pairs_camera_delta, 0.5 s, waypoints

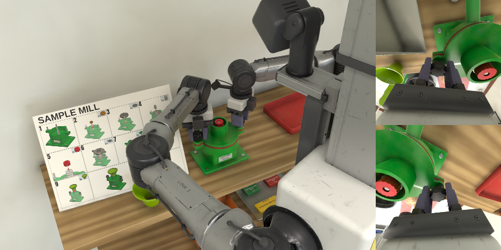R 171 -20 1412, 5 77 64, 50 -57 65, 31. L 30 28 1365, 5 77 64, 99 -11 5, 31. Base. Camera 1026, -5 -77 -64

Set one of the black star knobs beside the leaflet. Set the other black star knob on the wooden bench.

R: position x=+0 y=-2 z=-1 rotation rx=-2.5 ry=-35.9 rz=-30.1 grip=-31 | L: position x=+0 y=-2 z=-2 rotation rx=-2.4 ry=-39.3 rz=-32.5 grip=-31 | base forward=+0 left=+0 turn_left=+0.0
